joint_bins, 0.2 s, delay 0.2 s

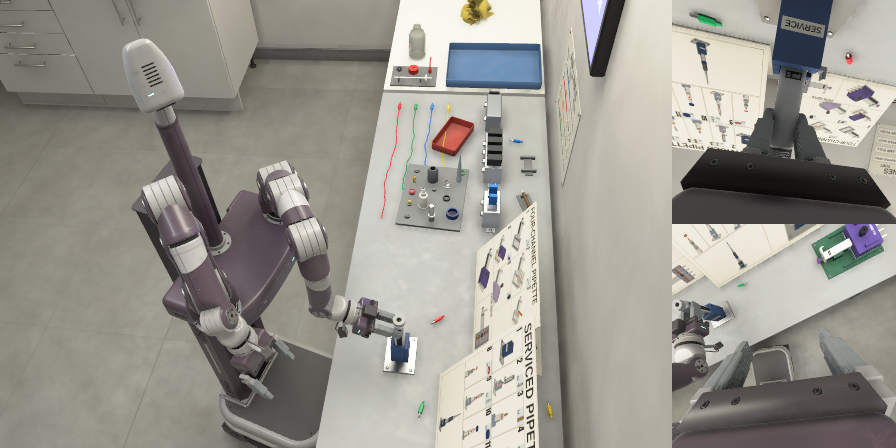R joints 39 -14 11 141 40 28 110, 308 -303 364, 43 4 -90, -2 -100 -5, 94. L joints -45 58 17 110 58 -69 5, 473 25 158, 88 24 -40, -26 96 0, 31. Torso joints 789. Base. Camera 842 -804 1707, -34 55 -76, 90 42 -10

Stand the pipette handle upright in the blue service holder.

128 128 128 128 128 128 128 255 128 130 129 126 128 127 129 0 128 128 128 128
